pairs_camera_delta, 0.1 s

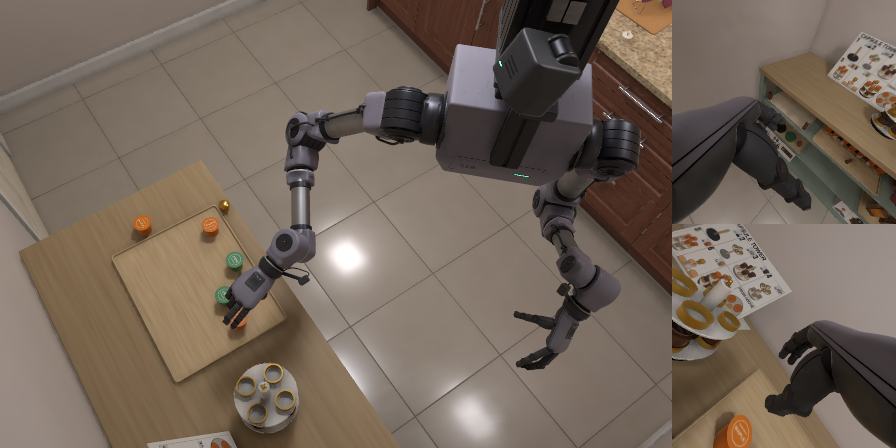R -239 226 1532, -46 60 66, -48 45 -75, 57, tips 15 11 124, 24 83 125, 5 82 125, -11 40 66, -27 38 59. L 443 277 1473, -72 20 67, -1 -96 28, 96, tips 15 12 123, 26 -105 124, 5 -106 125, -16 -106 122, -40 -102 103. Base. Camera 1614, 2 -50 -87

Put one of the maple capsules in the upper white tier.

R: position x=-13 y=-9 z=+33 rotation rx=+11.5 ry=-9.5 rz=-5.8 grip=-1 thumb thumb_x=+0 thumb_y=+0 thumb_z=+0 index index_x=+0 index_y=+0 index_z=+0 middle middle_x=+0 middle_y=+0 middle_z=+0 ring ring_x=+0 ring_y=+0 ring_z=+0 little little_x=+0 little_y=+0 little_z=+0 | L: position x=+0 y=+0 z=+0 rotation rx=-0.1 ry=+0.0 rz=-0.1 | base forward=+0 left=+0 turn_left=+0.0
